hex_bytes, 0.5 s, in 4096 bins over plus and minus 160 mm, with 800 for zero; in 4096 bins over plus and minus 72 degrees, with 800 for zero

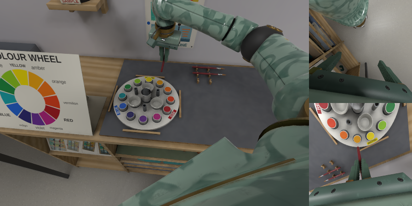R 41 384 502, 4 99 10, -94 0 34, 8. L -314 721 -79, -3 100 9, -77 4 -63, 110. Base. Head -30 55. Camera 1346, 0 82 57, 100 0 0

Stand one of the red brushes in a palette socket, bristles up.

A9F9FA72E76666C5AFFFF800800800800800800000800800800800800
